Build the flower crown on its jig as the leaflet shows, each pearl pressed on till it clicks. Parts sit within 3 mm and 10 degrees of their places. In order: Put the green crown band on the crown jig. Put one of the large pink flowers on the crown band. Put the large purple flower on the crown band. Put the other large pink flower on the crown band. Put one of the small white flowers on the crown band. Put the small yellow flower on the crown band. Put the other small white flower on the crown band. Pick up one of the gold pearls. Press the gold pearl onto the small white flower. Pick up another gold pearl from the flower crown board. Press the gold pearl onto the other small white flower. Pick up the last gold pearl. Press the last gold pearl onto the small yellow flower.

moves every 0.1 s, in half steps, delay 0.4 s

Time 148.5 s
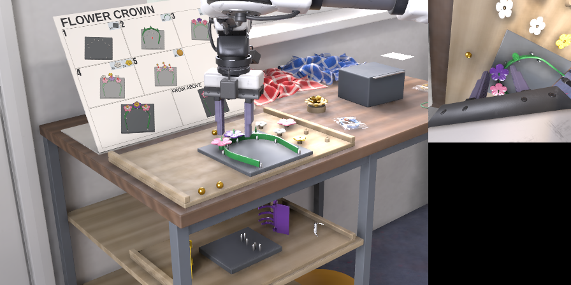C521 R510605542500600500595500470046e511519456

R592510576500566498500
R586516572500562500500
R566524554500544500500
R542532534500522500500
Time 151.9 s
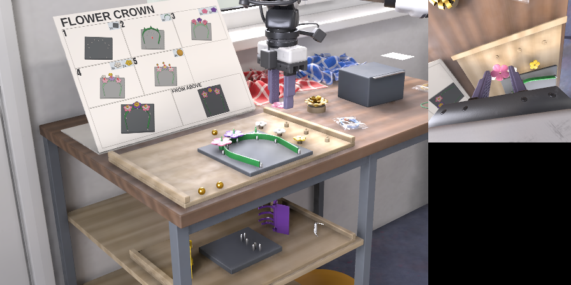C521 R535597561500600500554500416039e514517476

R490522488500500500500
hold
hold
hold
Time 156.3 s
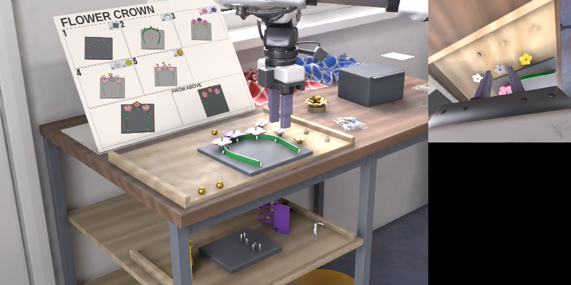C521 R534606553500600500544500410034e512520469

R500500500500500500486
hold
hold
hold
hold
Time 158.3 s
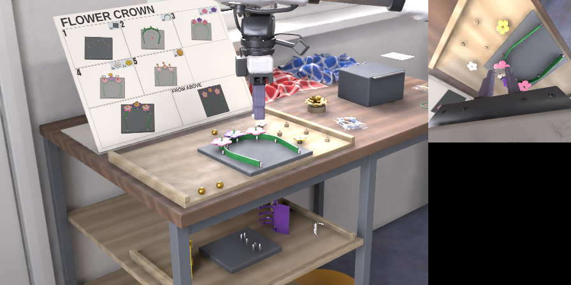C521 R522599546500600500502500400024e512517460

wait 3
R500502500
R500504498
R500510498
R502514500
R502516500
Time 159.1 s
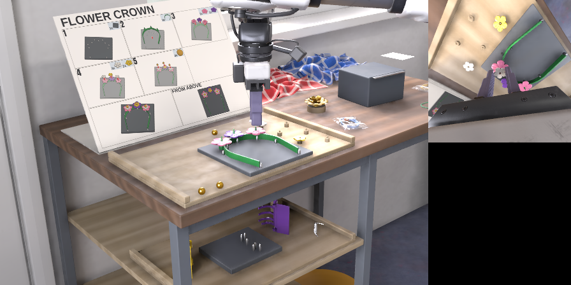C521 R521601546500600500501500400024e511519459

R500516500
hold
hold
hold
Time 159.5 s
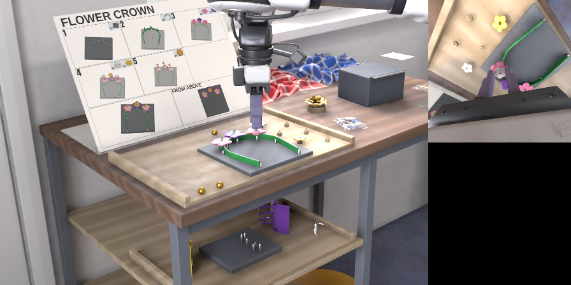C521 R521603546500600500501500400024e511520459

R500500500500500500510
R500500500500500500508
hold
hold
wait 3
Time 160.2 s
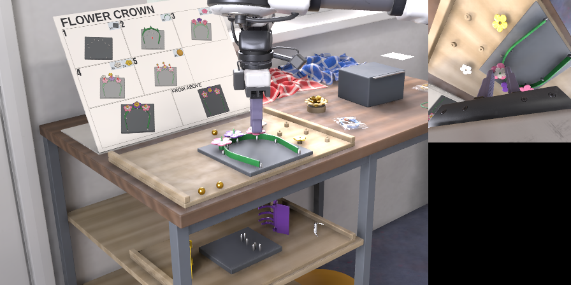C521 R521605546500600500502500400024e511521459

hold
R500480500500494500500
R508462498500482500500
R538462492500456500500
R572478486500432500500
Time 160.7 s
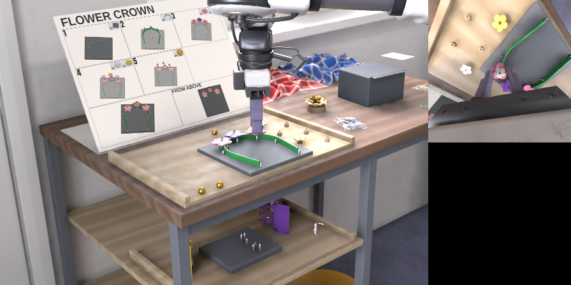C521 R521605546500600500502500400032e511521459

R592498482500418502500
R594514480502420502500
R572528484502446500500
R544532490500474498500
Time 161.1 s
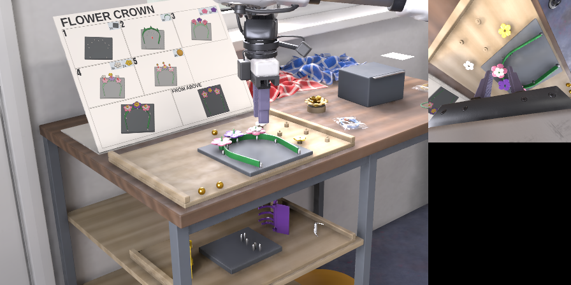C521 R526599544500600500521500402032e512517458

R518524496
R506510498
hold
hold
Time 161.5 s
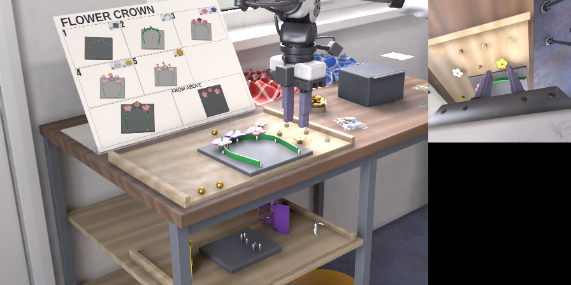C521 R542602541499600500562501421032e512515460

hold
R500510500
R500520498
R500526498
R498522498
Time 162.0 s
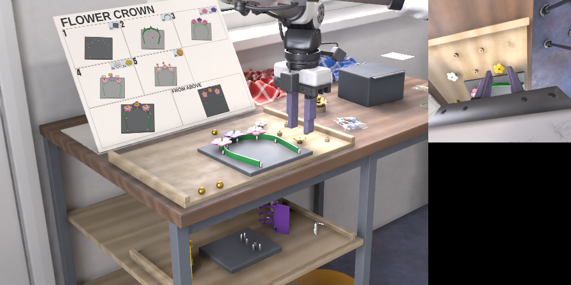C521 R543604540500600500563500422032e512517461

R500514500
hold
hold
R500500500500500500488
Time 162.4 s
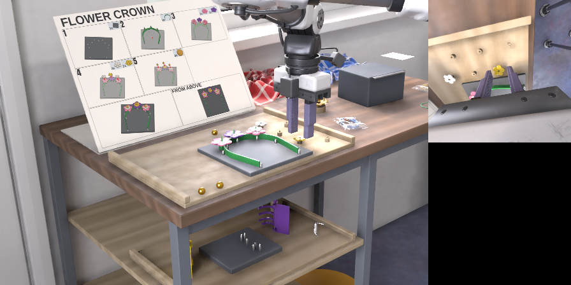C521 R543607540500600500563499422032e512518461

hold
hold
hold
hold
hold
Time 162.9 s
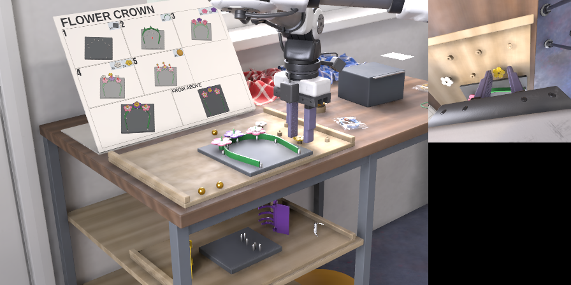C521 R543609540500600500563500422032e511519461

R500500500500500500495
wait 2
R500478500
R496458500500502500500
R472440502
R444440502500502500500
R412458504500502500500
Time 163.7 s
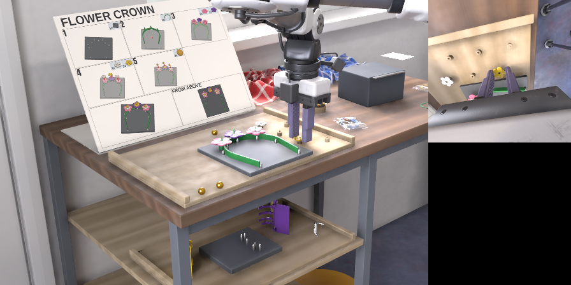C521 R543609540500600500563500422024e511519461

R394484506500504500500
R384500506
R390506506500502500500
R416518504500502502500
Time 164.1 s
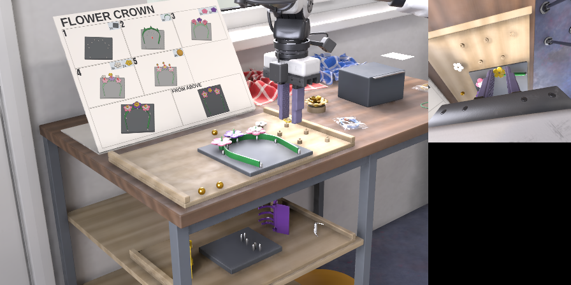C521 R536598541500600500562500421024e512514458

R448528502
R478524502
hold
hold
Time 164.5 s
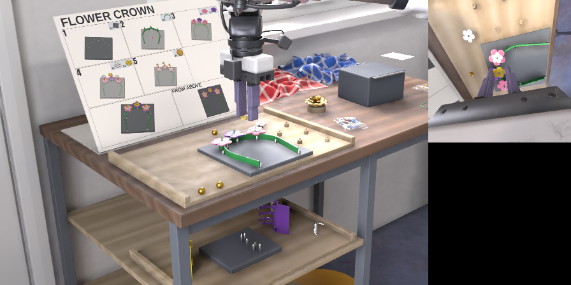C521 R514598542501600500560500420024e512515455

hold
hold
hold
hold
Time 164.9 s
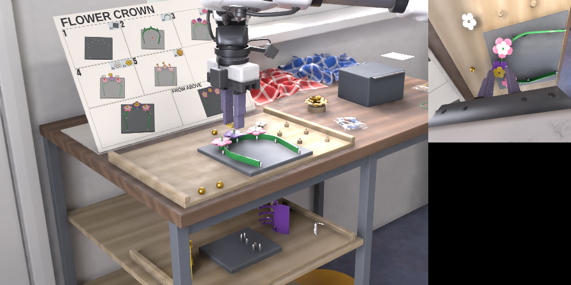C521 R510601542500600500560500420024e511518455

R500502498
R500504498
R500508500
R500512500
R500516500
R500516500
hold
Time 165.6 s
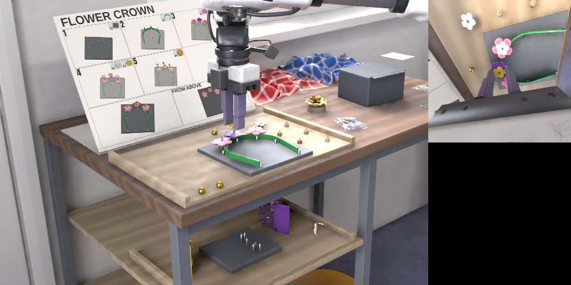C521 R510602542500600500560500420024e511518455

hold
hold
R500500500500500500510
R500500500500500500508
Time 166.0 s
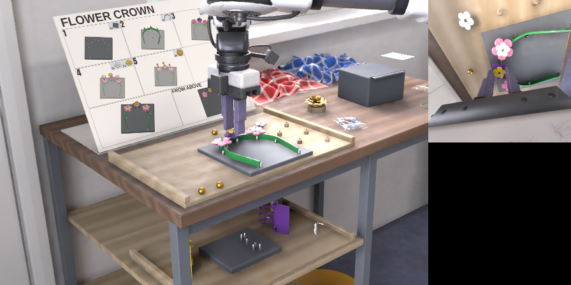C521 R510605542500600500560500420024e511519456

hold
hold
hold
hold
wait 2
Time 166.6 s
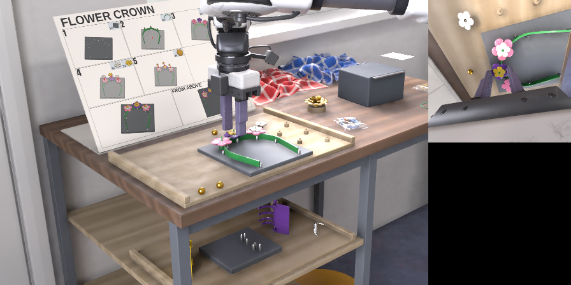C521 R510605542500600500560500420033e511520456

R502478502500496500500
R508458510500492500500
R526458540500484500500
R548480574500474500500
R562504596500470500500
R562516594500470500500
R548526570500480500500
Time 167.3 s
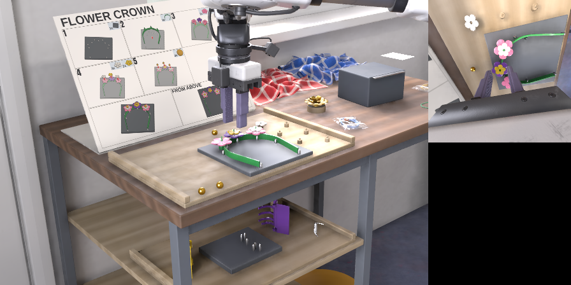C521 R511599543500600500563500422032e511517456

R530532544502490500500
R512524520502496500500
hold
R500500502
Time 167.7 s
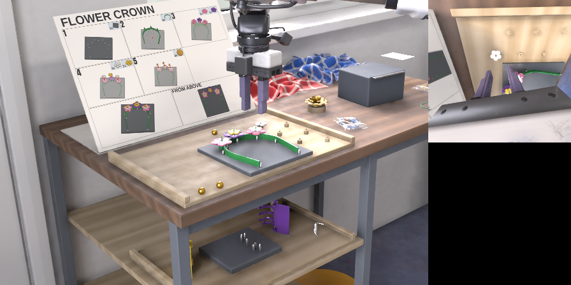C521 R523600561500600499577500436032e513518472

hold
hold
hold
R500510500
R500520500
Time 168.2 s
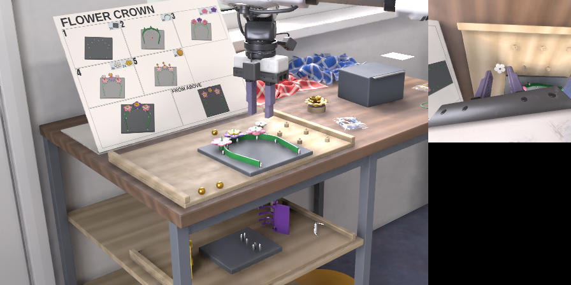C521 R525604565500600500579500438032e514521478

R500528500
R498524498
R500514498
hold
R500500500
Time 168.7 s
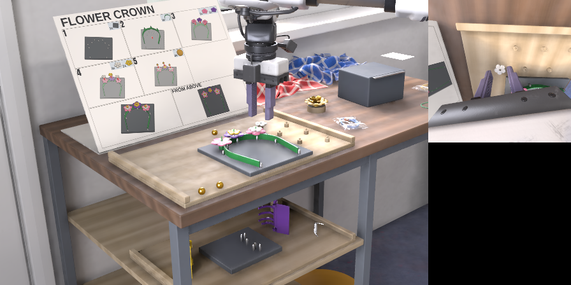C521 R525606565500600500579500438032e514522479

R500500500500500500488
hold
hold
hold
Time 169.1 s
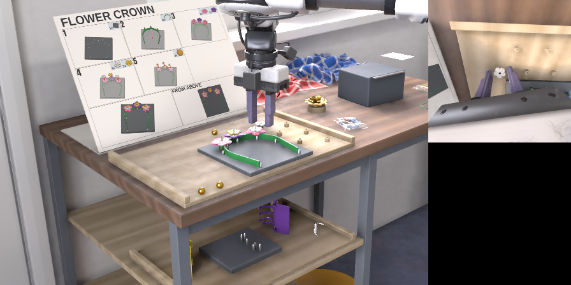C521 R525609565500600500579500438032e514523479

hold
R500500500500500500495
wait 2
R500482502500498500500
R498462498500494500500
R488442484500488500500
R478438464500480500500
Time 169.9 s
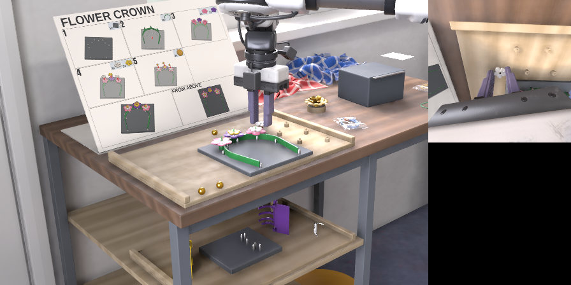C521 R525609565500600500579500438024e514523479

R460454442500476500500e490474438
R450480422500476500500e488488420
R442498412498476500500
R440502410500474500500
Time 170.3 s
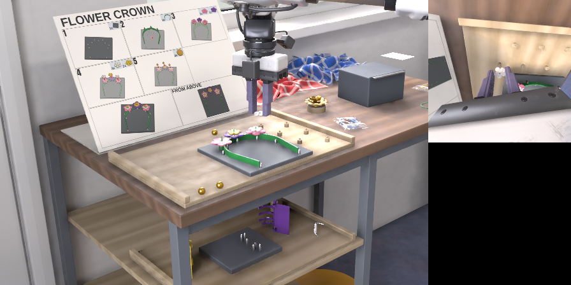C521 R524601563500600500582500443024e514520477

R442504410500474500500
R444506414500476500500
R460516440
R476526466498494500500
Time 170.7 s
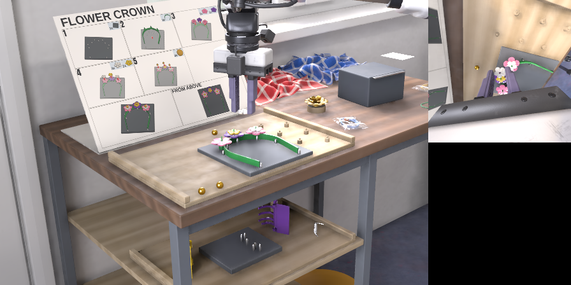C521 R514597548500600500590500457024e512516462

R492524488
hold
hold
hold
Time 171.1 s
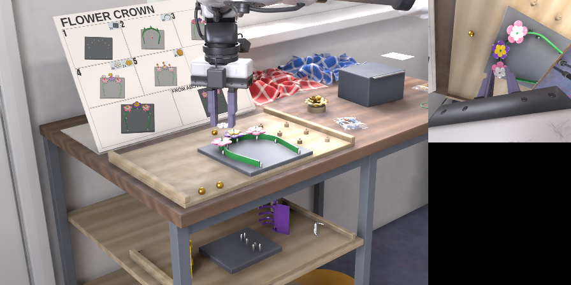C521 R504599534500600500595500470024e512515447

R500500500
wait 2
R500502500
R500504500
R500508500
R500512500
R500516500
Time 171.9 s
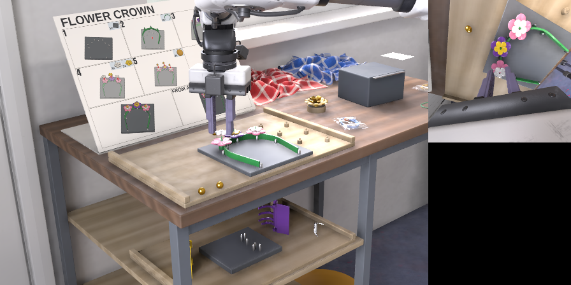C521 R503601533500600500595500470024e512516447

R500516500
R500510500
hold
hold
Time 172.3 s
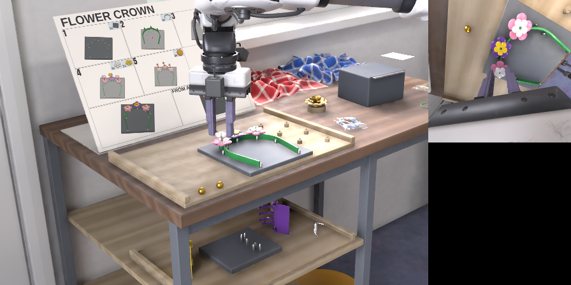C521 R503603533500600500595500470024e512517447

R500500500500498500510
R500500500500498500508
hold
hold
hold
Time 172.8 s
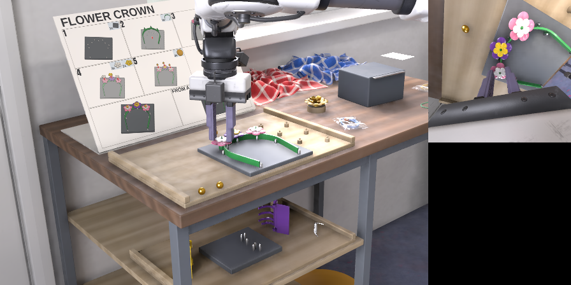C521 R503605533500600500595500470024e512518447

hold
hold
hold
R500478500
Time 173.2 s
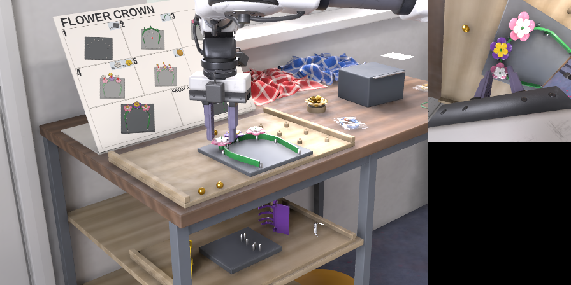C521 R503605533500600500596500471032e512518447

R498458492
R492458458
R486474420500500498488
R480492394
R478502390
R478508388
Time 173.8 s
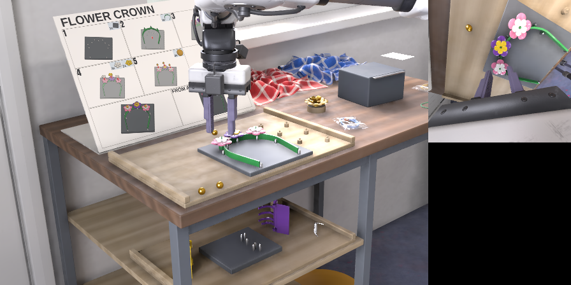C521 R503600532500600500596500471032e512516446

R478508388
R480512388
R480516396
R486528424500502500500
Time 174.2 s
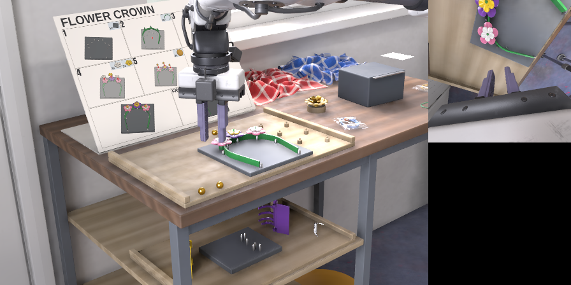C521 R499598511500600500596500471020e516513429

R492534458
R498528484
hold
hold
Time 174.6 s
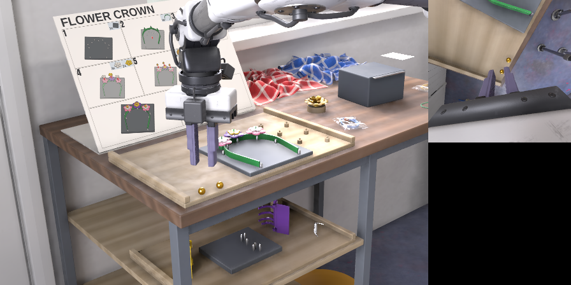C521 R494601490500600500596500471020e523512412

hold
hold
R500500500
hold
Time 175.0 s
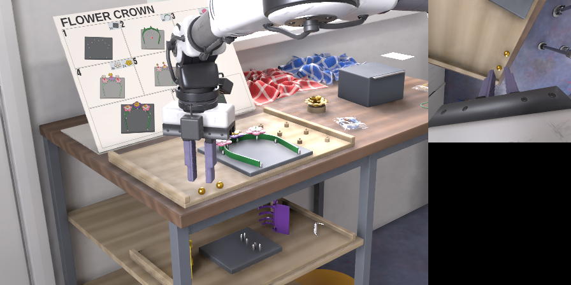C521 R494605487500600500595500470020e525514408

hold
R500510500
R500520502
R500526502
R498522502
R498514500
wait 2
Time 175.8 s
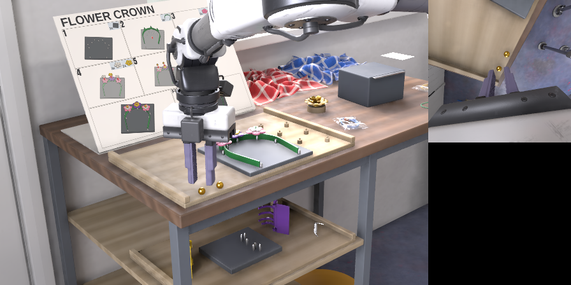C521 R494607487500600500595500470020e525515408

R500500500500500500497
hold
R500500500500500500496
hold
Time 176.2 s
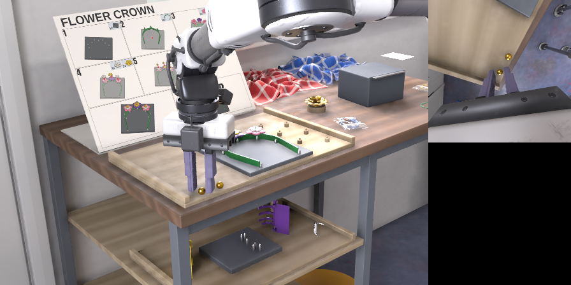C521 R494610487500600500595500470020e524517409

R500500500500500500497
hold
R500500500500500500497
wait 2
R500502500
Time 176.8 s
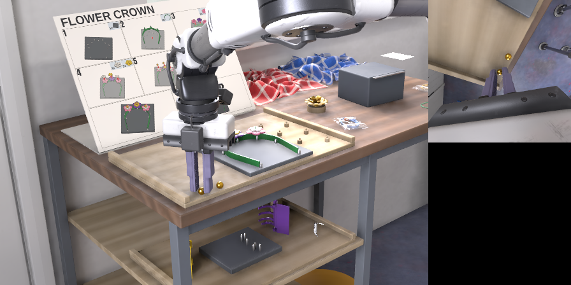C521 R494610487500600500595500470013e524517409

R500506500
R500506500500500500496
R500506500500500500509
hold
R500506500500500500497
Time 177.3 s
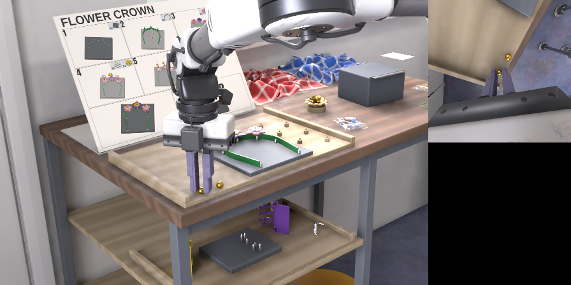C521 R494610487500600500595500470012e524517409

R500506500500500500509
R500504500500500500509
hold
hold
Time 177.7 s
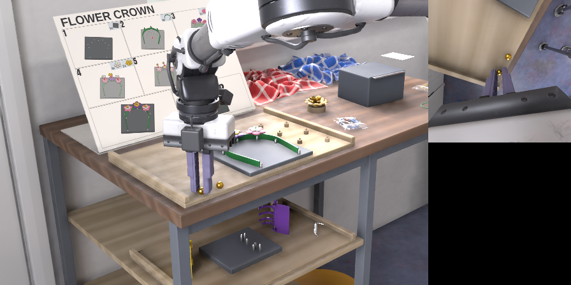C521 R494610487500600500595500470011e524517409

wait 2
R500488500500500500505
R500470500
R502440506
R504424516
R510438548
R516466582500500500505
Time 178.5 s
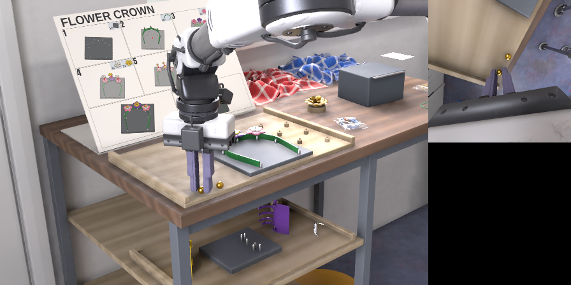C521 R494609487500600500595500470012e524517409

R520488604
R520496608
R522500608
R522502608
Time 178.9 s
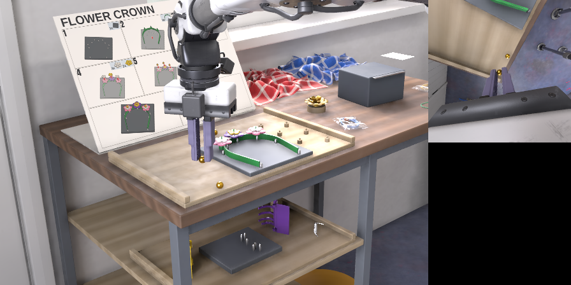C521 R495597493500600500595500470011e524510410

R522504606
R520506600
R514516572
R508526542
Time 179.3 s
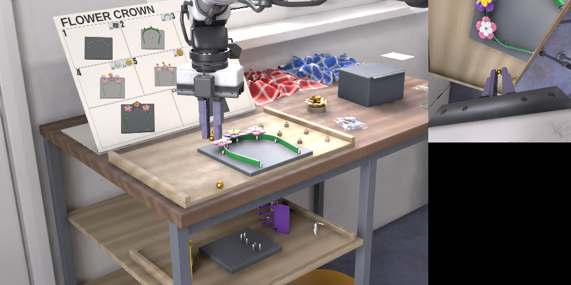C521 R500596514500600500595500470011e517510427

R502522516
hold
hold
R500500498
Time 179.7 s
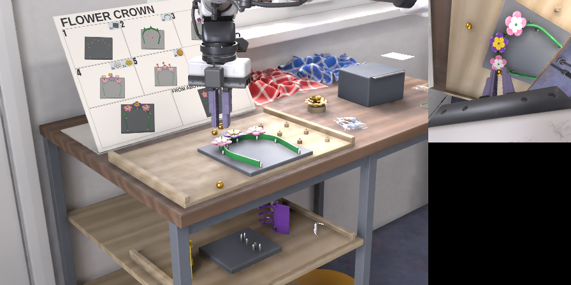C521 R503598531500600500595500470011e513513444

hold
hold
hold
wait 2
R500502500500500500490
